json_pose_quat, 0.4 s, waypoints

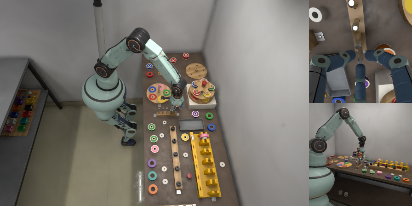R 425 -223 95, 0 1 -100, 60 80 0, 20, tips 0 -18 147, 15 9 146, -15 9 146. Base. Camera 242 -947 1290, 3 54 -84, 100 -5 0
{"arm": {"position": [0.425, -0.223, 0.095], "rotation": [0.004, -0.318, -0.948, -0.003], "gripper": 0.020, "thumb": [0.000, -0.018, 0.147], "index": [0.015, 0.009, 0.146], "middle": [-0.015, 0.009, 0.146]}, "base": [0.000, 0.000, 0.000]}

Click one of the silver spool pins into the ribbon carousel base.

{"arm": {"position": [0.425, -0.223, 0.092], "rotation": [0.003, -0.318, -0.948, -0.003], "gripper": 0.018, "thumb": [0.000, -0.016, 0.147], "index": [0.014, 0.008, 0.147], "middle": [-0.013, 0.008, 0.147]}}
